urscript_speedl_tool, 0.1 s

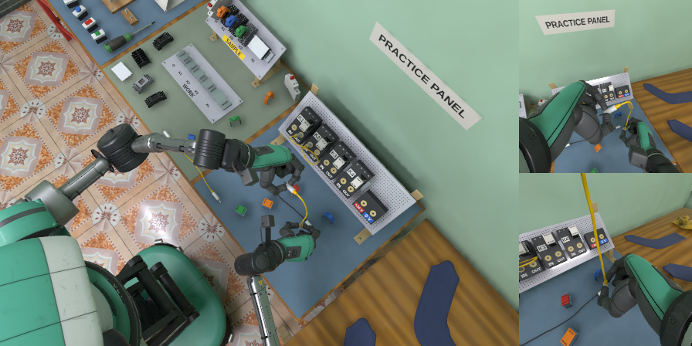R 110 996 172, 14 77 62, 98 -1 -20, 1, tips 18 34 106, 19 56 108, 7 44 73, -10 40 65, -22 39 58. L 64 796 223, 36 83 -44, -78 0 -63, 0, tips 18 -34 106, 19 -54 108, 7 -45 63, -10 -43 56, -22 -41 51. Base. Camera 1125, 0 95 30, 100 0 0

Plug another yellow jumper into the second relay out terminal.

speedl(in_tool([0.000, 0.000, 0.000, 0.00, 0.00, 0.00]), a=5) # right
rq_move(255) # right
set_thumb([-0.008, 0.011, -0.006]) # right
set_index([0.002, -0.012, -0.002]) # right
set_middle([0.000, 0.001, -0.012]) # right
set_ring([0.000, 0.000, -0.012]) # right
set_little([0.000, 0.010, -0.012]) # right
speedl(in_tool([0.000, 0.000, 0.000, 0.00, 0.00, 0.00]), a=5) # left
rq_move(255) # left
set_thumb([0.000, 0.000, 0.000]) # left
set_index([0.000, 0.000, 0.000]) # left
set_middle([0.000, 0.000, 0.000]) # left
set_ring([0.000, 0.000, 0.000]) # left
set_little([0.000, 0.000, 0.000]) # left
set_base([0.000, 0.000, 0.00])
